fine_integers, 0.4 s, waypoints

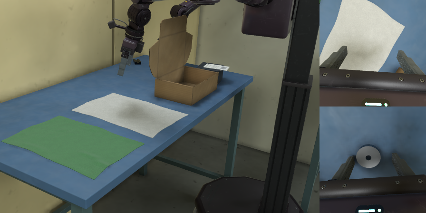R 497 -191 20, 0 -1 -100, 34 -94 1, 82. L 500 379 162, 26 0 -97, 24 -97 7, 110. Base. Camera -139 1624 560, 34 -87 -37, -92 -38 5
49741,-19142,1969,30887,5418,-1,8200,50028,37929,16210,30577,3891,3994,11000,0,0,0

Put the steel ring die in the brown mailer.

49705,-19094,1554,30885,5433,14,4200,50026,37963,16187,30579,3892,3996,11000,-10,-4,1
